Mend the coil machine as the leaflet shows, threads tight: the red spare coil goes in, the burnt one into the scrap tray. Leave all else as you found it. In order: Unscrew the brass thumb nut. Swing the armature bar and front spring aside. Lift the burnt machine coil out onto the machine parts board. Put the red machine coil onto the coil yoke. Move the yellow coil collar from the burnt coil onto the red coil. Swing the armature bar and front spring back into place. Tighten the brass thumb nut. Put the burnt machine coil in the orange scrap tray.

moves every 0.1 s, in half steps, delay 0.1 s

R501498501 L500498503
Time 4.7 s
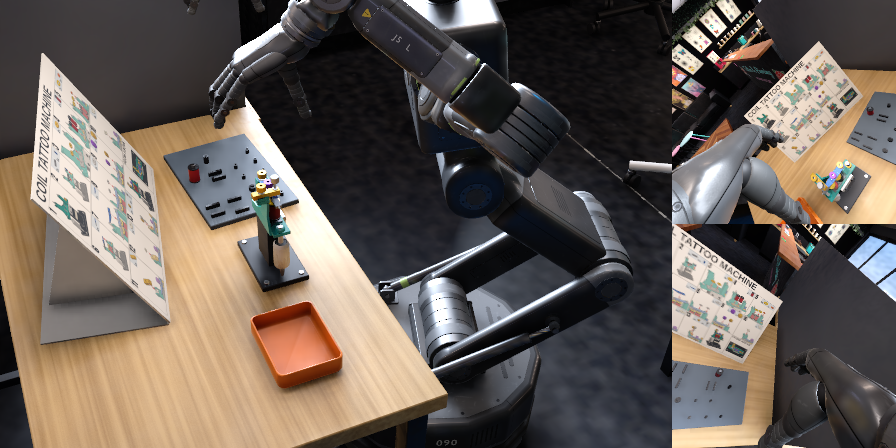C539 R454665605500600500400500495096t515488623i521606624m504606625r487607622l472604602e480639683 L477663512500600500600500505096t515512623i521394624m504394625r487393622l472396602e563655489

Rm500498500
Ri498500500m500481499r500489501l500498501
Ri496500500m500456485r500458494l502476507
R502498504i495500500m502445462r502437467l506446496
Rm502458456r503449447l507439468
Ri498500500m502482469r502476456l505461455
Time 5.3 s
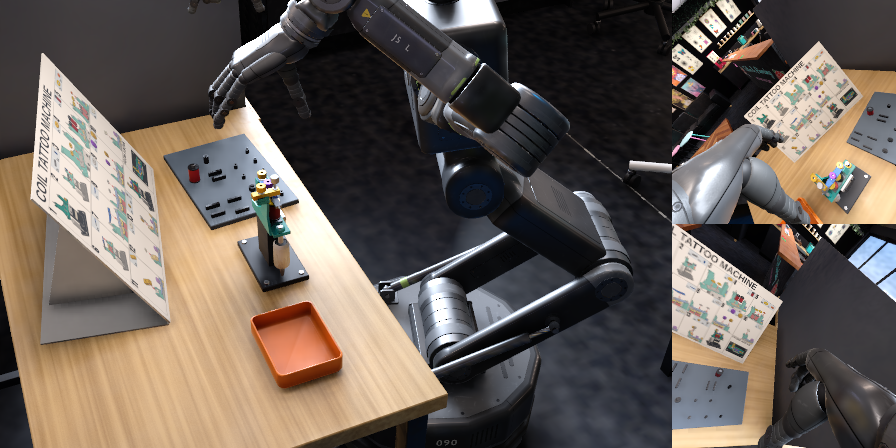C539 R454665605500600500400500495076t515488623i517605624m505553600r488551603l476563606e480639683 L477663512500600500600500505096t515512623i521394624m504394625r487393622l472396602e563655489

Rr501496479l501489465
Rm500499494l500501483
Rm500500495r500500498
Rr500501496l501500497 B498503504
B493512514
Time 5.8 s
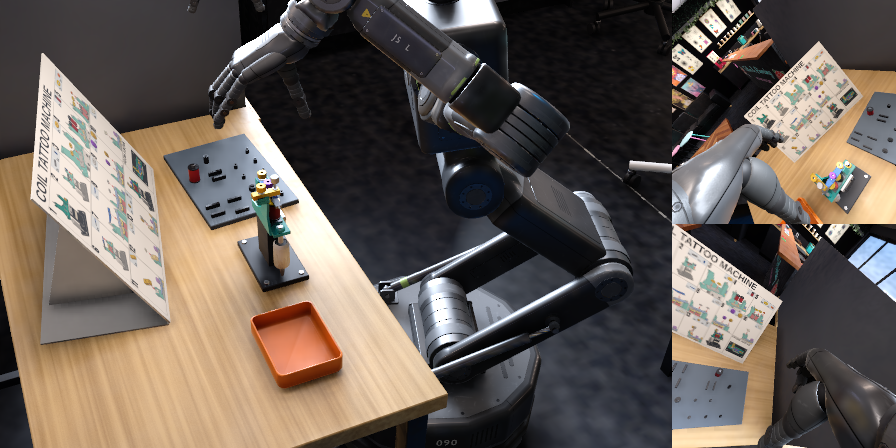C539 R454665604500600500400500495072t515488623i516605624m506544575r490540569l479539560e480639682 L477663512500600500600500505096t515512623i521394624m504394625r487393622l472396602e563655489

Rr500500498 B487524528
Rr500500499 L510498492 B480535541
B474544553
B470550560
B467554565
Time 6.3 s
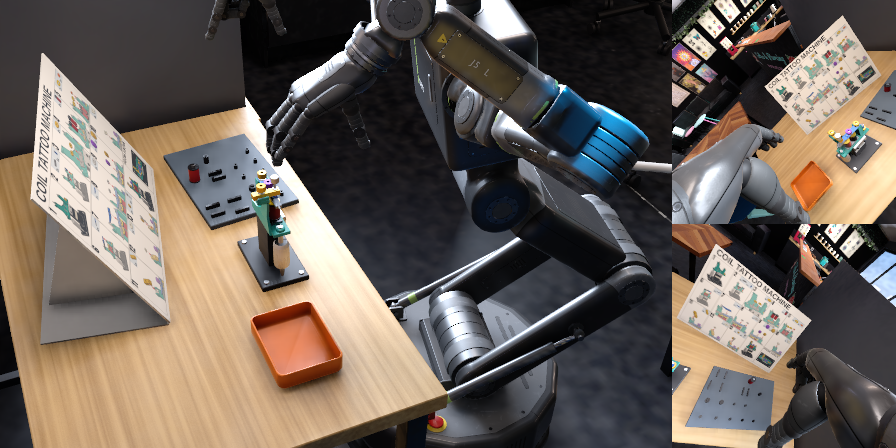C539 R470665570500600500402500479072t515488623i516605624m506544574r490540566l479539560e484639651 L507663482500600500598500521096t515512623i521394624m504394625r487393622l472396602e596656473

B467553563
B469550560
B473545555
B478537545
B484527533
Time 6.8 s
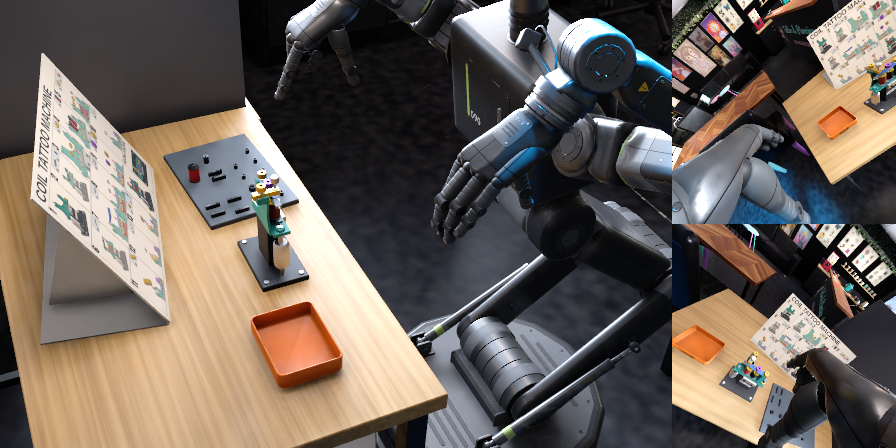C539 R498665532500600500408500461072t515488623i516605624m506544574r490540566l479539560e494639618 L551663453500600500592500539096t515512623i521394624m504394625r487393622l472396602e635655462

B492515518
hold
hold
hold
hold
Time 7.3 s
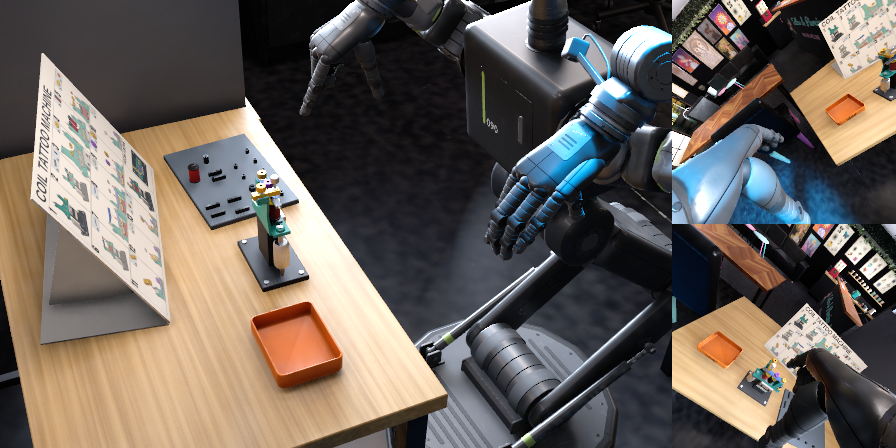C539 R504666525500600500410500457072t515488623i516605624m506544574r490540566l479539560e498639607 L561663448500600500590500543096t515512623i521394624m504394625r487393622l472396602e650655460

hold
hold
hold
hold
hold
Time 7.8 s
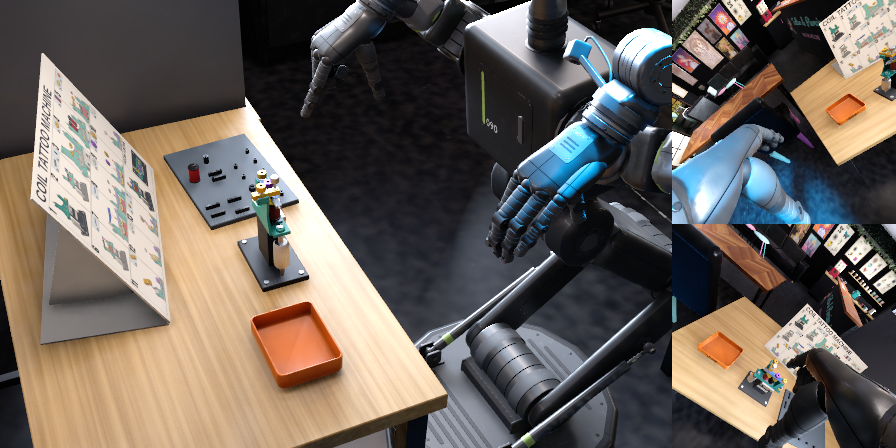C539 R505665524500600500410500457072t515488623i516605624m506544574r490540566l479539560e499639606 L562663447500600500590500543096t515512623i521394624m504394625r487393622l472396602e650655459

hold
hold
hold
R501498501499500499500
R503500500496500496500
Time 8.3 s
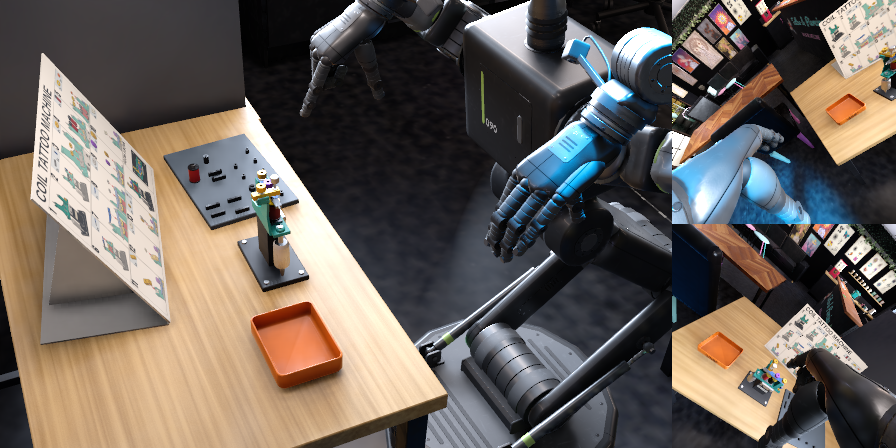C539 R505665524500600500410500457072t515488623i516605624m506544574r490540566l479539560e499639606 L562663447500600500590500543096t515512623i521394624m504394625r487393622l472396602e650655459

R508504494494500492500
R515508489490500488500e499502501
R522510482485500481500e497502503
R527512479480502474500e495504509
R531512475477504468500e490510508
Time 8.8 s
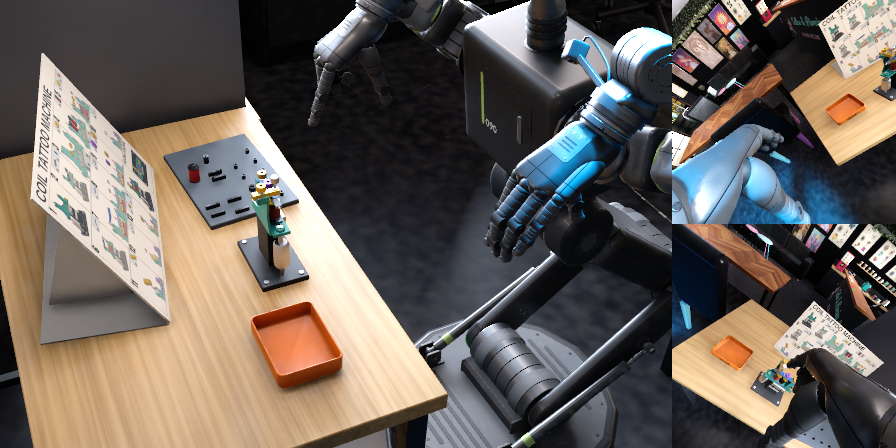C539 R508667521510599492410506457072t515488623i516605624m506544574r490540566l479539560e498640607 L561663447500600500590500543096t515512623i521394624m504394625r487393622l472396602e650655459

R540512471474506463500e490512508
R547508467471506457500e490512505
R552504466469508450500e489514506
R558496466469512442500e486516512
R561490466469516433500e486518512
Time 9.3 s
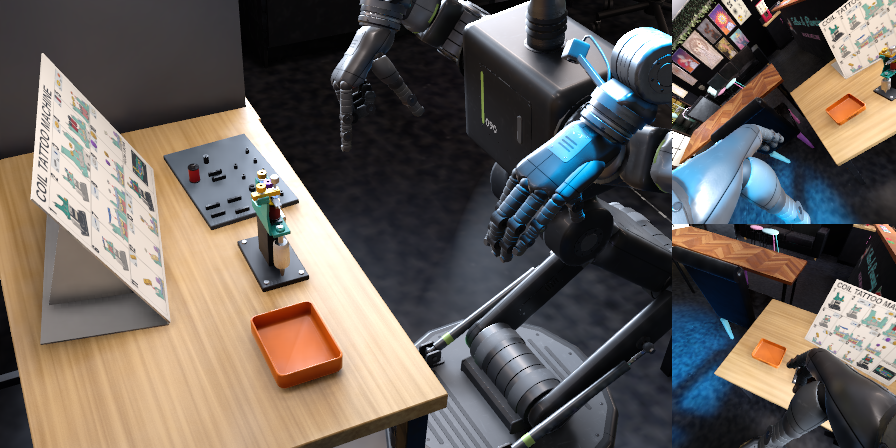C539 R520669512541586471413527458072t515488623i516605624m506544574r490540566l479539560e496642608 L561663447500600500590500543096t515512623i521394624m504394625r487393622l472396602e650655459

R562478467470518426500e486518512
R561468469471520419500e485520513
R555456472473524411500e484522515
R546446474476528402500e482526516
R534434477477530395500e483526522
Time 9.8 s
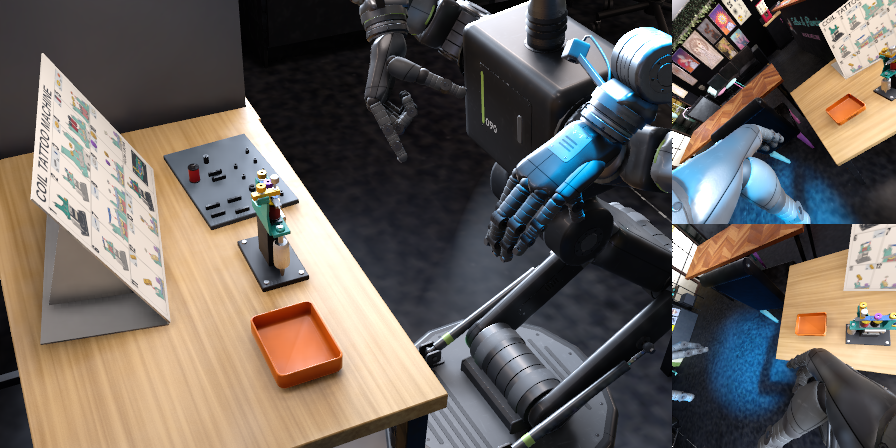C539 R537659502576530443442572461072t515488623i516606624m506544574r490540566l479539560e491648612 L562663447500600500590500543096t515512623i521394624m504394625r487393622l472396602e650655459

R518426481481530388500e483528522
R498420485485530383500e484528518
R475420488487532377500e482532519
R453422492491532373500e484532518
R432432497494530367500e484532523
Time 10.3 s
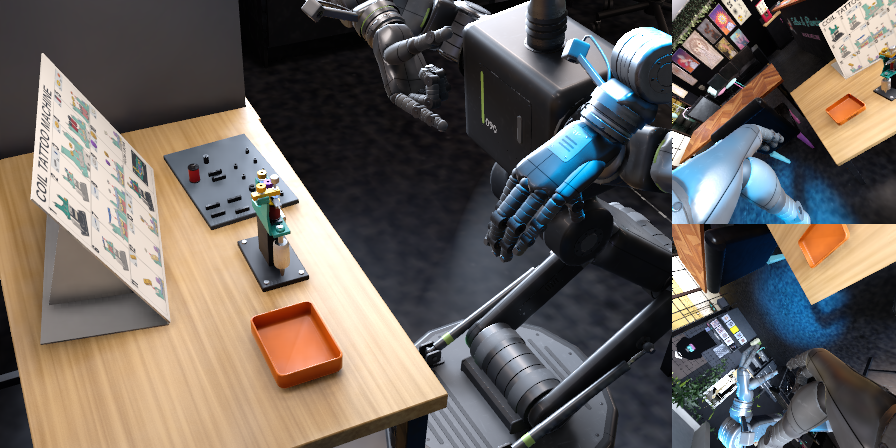C539 R536640497555462426507591458072t515488623i516606624m506544574r490540566l479539560e488653616 L561663447500600500590500543096t515512623i521394624m504394625r487393622l472396602e650655459

R409442501494530364500
R388458506494530359500
R373470514493530356500
R368484517493526353500
R379490517492522360500
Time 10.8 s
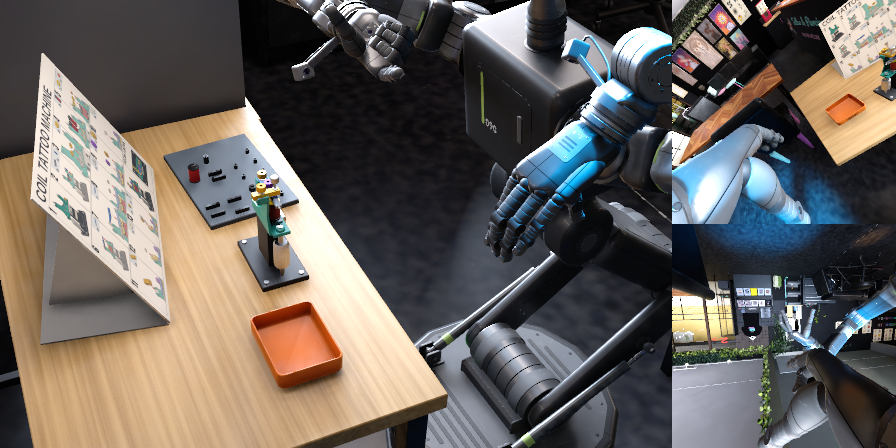C539 R508628497472442424575536445072t515488623i516606624m506544574r490540566l479539560e485660622 L561663447500600500590500543096t515512623i521394624m504394625r487393622l472396602e650655459

R401496513494516373500
R430496509498510390500
R449498505500508400500
R458506505501508404500
R461520507504512404500
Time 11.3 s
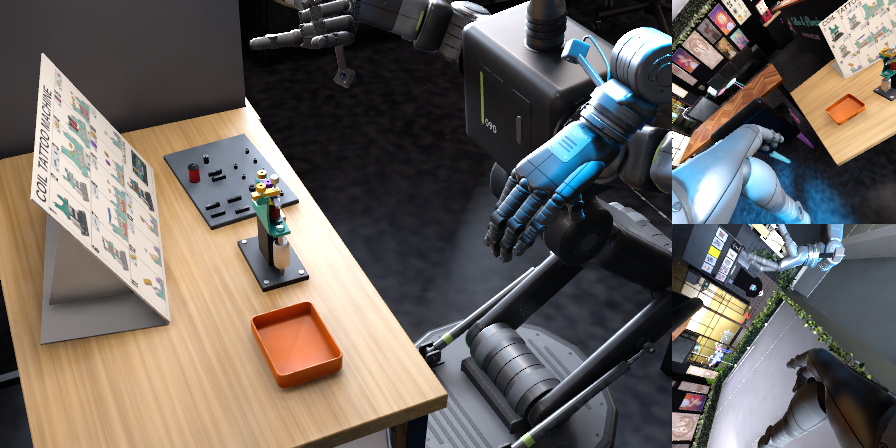C539 R486631499428500431562456436072t515488623i516606624m506544574r490540566l479539560e485660622 L561663447500600500590500543096t515512623i521394624m504394625r487393622l472396602e650655459

R458536510505518402500
R460550517508524399500
R461562524510530400500e507484493
R467570533513536403500e510476495
R476574541514542410500e511474497
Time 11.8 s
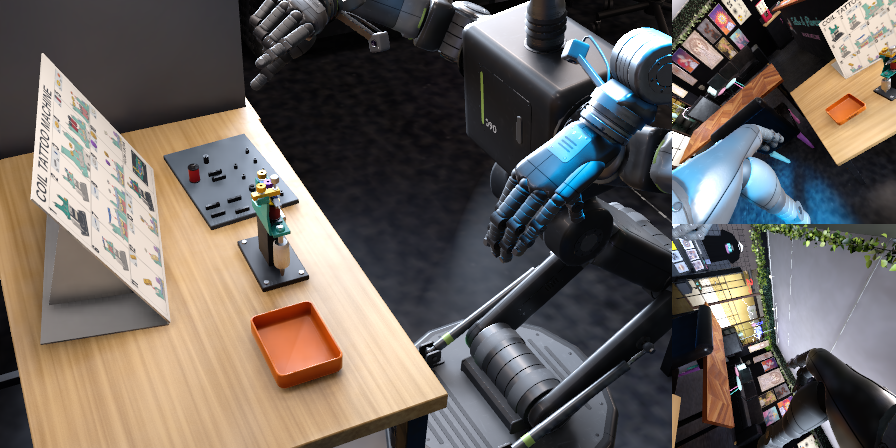C539 R476646504441561447499434425072t515488623i516606624m506544574r490540566l479539560e487656621 L561663447500600500590500543096t515512623i521394624m504394625r487393622l472396602e650655459

R488572546516546417500e513472495
R495570550518548424500e514470497
R502558554518548433500e515468495
R507552555519546444500e515470495
R508544556521544454500e515472495
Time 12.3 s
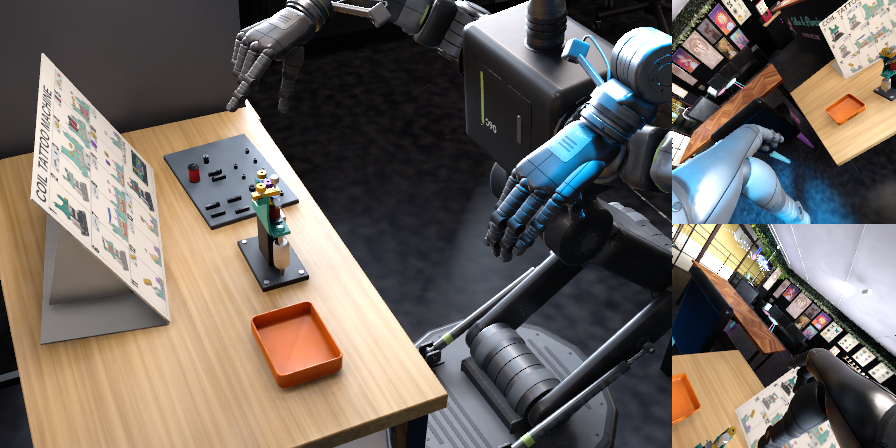C539 R476662515471592472441460430072t515488623i516606624m506544574r490540566l479539560e489651621 L561663447500600500590500543096t515512623i521394624m504394625r487393622l472396602e650655459

R508536553520542464500e517470494
R509528552518540468500e517470494
R509520546516536477500e515474495
R506514541515530481500e513480495
R506510535512524487500e511484494
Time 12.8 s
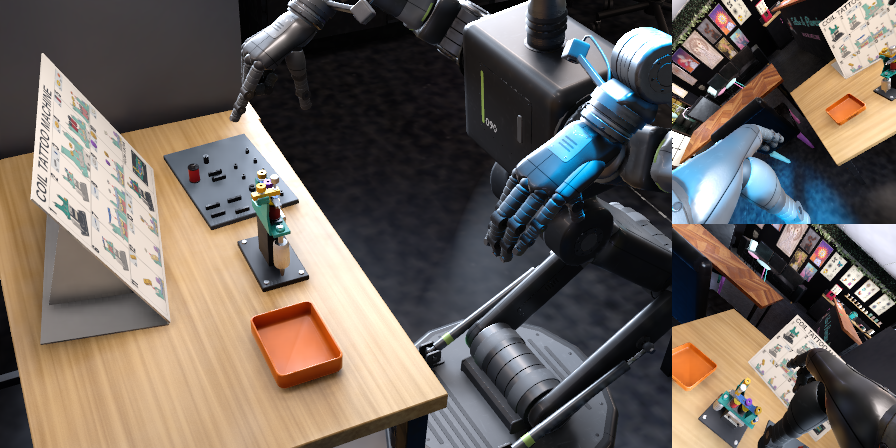C539 R479671528493600494413491452072t515488623i516606624m506544574r490540566l479539560e493644620 L561663447500600500590500543096t515512623i521394624m504394625r487393622l472396602e650655459

R503506527509518490500e510486495
R504502520505512494500
R502500510503508497500
R503498506
hold
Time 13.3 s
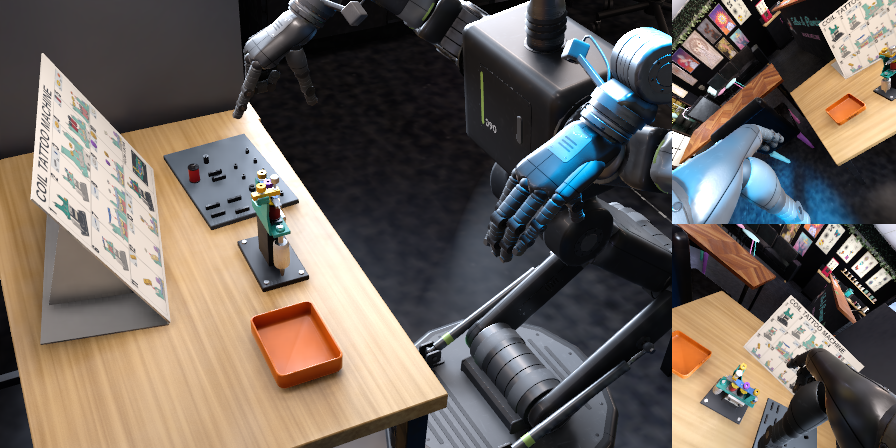C539 R479672532497600499408497461072t515488623i516606624m506544574r490540566l479539560e494642620 L561663447500600500590500543096t515512623i521394624m504394625r487393622l472396602e650655459

R500498503
hold
hold
hold
R502498504
R502496504
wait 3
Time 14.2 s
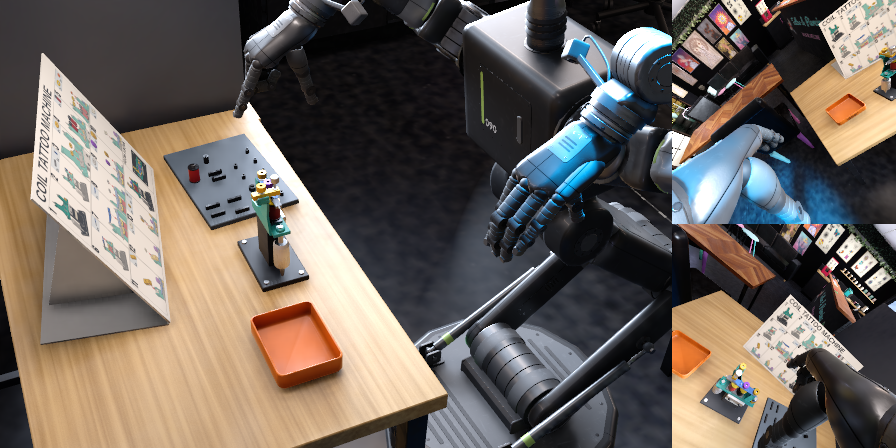C539 R479672532497600499408497461072t515488623i516606624m506544574r490540566l479539560e494642620 L561663447500600500590500543096t515512623i521394624m504394625r487393622l472396602e650655459

R494516497t500502501i500498501
R487536491t500507501i500493501
R477558484t500512501i500488501
R472564480500498500500t500514501i500488500
R475556483
R484538488i500492499
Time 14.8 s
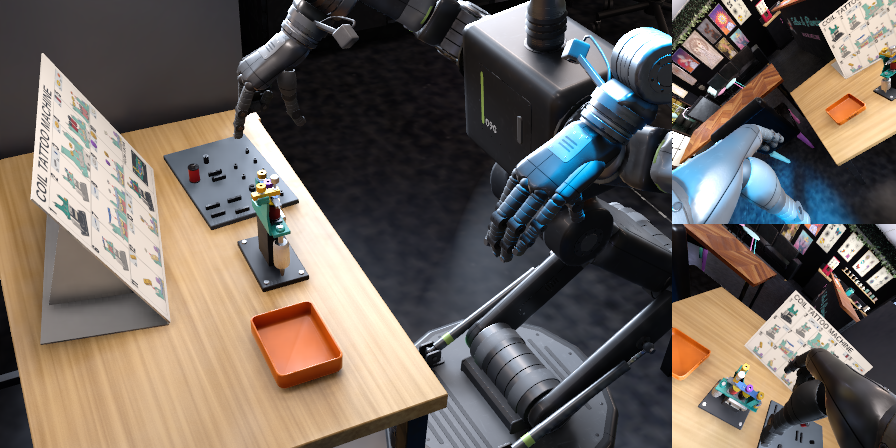C539 R476681529498600499408497460055t515498625i516592626m506544574r490540566l479539560e491646618 L561663447500600500590500543096t515512623i521394624m504394625r487393622l472396602e650655459

R493518496t500503498i500488500
Rt500508499i500486500
Rt500511500i500487500
Rt500511500i500488500
Rt500511500i500490500
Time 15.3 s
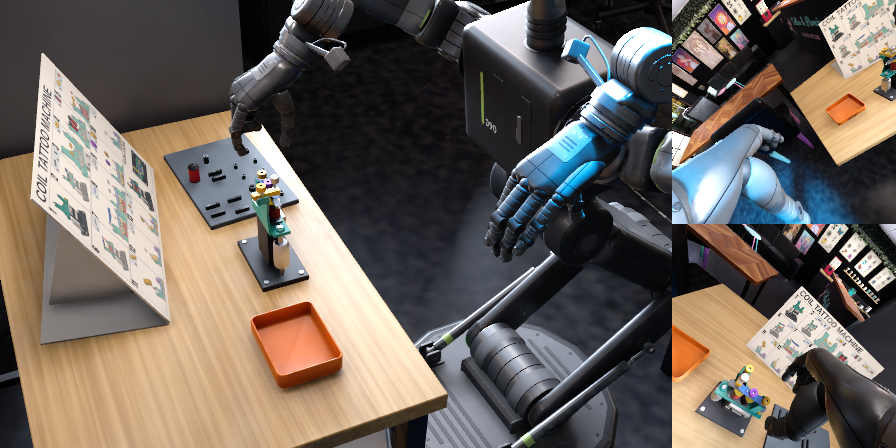C539 R474686527497600499409497460031t515512624i516574625m506544574r490540566l479539560e490649617 L561663447500600500590500543096t515512623i521394624m504394625r487393622l472396602e650655459

Rt500509500i500496500
Rt500510500i499496500
Rt500502499i500496499
Rt501515496i502481495m500500498r500500498l500500498
Rt500503500i500499500m501500500r500501500l500500499
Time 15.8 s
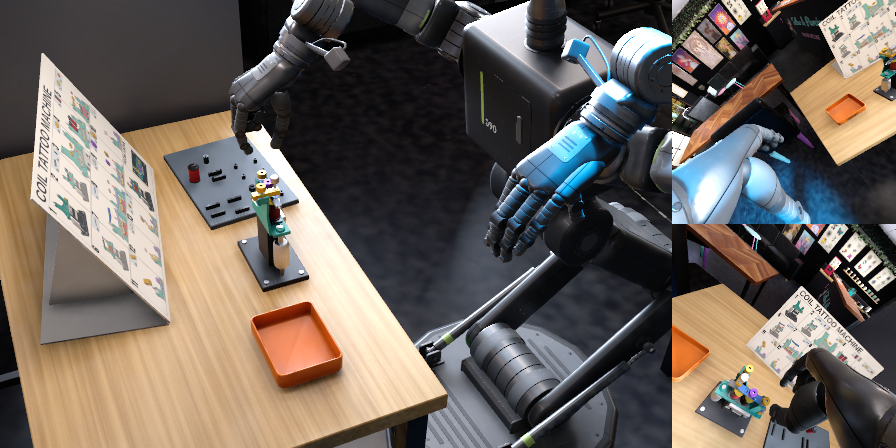C539 R474686527497600499409497460015t515525624i515566625m506544574r490540566l479539560e490649617 L561663447500600500590500543096t515512623i521394624m504394625r487393622l472396602e650655459

Rm500500501r500500501
Rt500502500i500501500m500500501r500500501
Rt499499501i499504501l500500501
hold
Rt500498501
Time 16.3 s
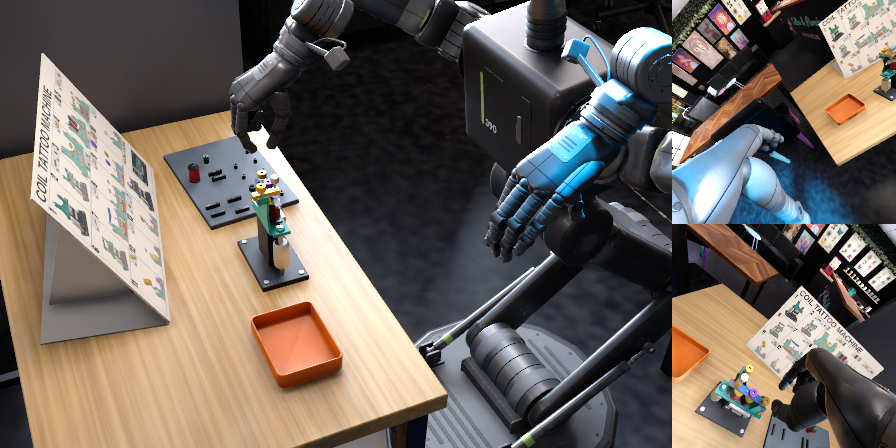C539 R474686527497600499409497460006t515531623i516560624m506544574r490540566l479539559e490649617 L561663447500600500590500543096t515512623i521394624m504394625r487393622l472396602e650655459

Rt500499500
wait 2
R500518503501500499500
R499540504503500497500t500501500e493514499
R497554506503502497500e492516503
R497548506500502497500
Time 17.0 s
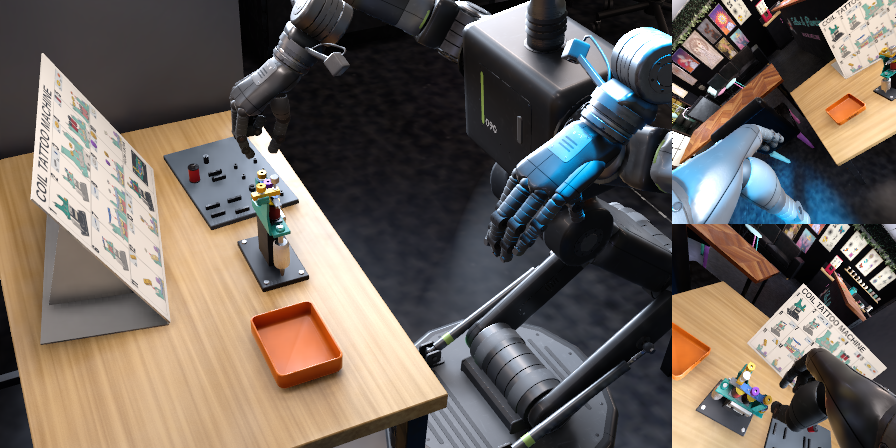C539 R473691527499600500408499460011t515529624i515565625m506544574r490540566l479539560e489651617 L561663447500600500590500543096t515512623i521394624m504394625r487393622l472396602e650655459

R502540504
R502530504
hold
R500506503
R501498501
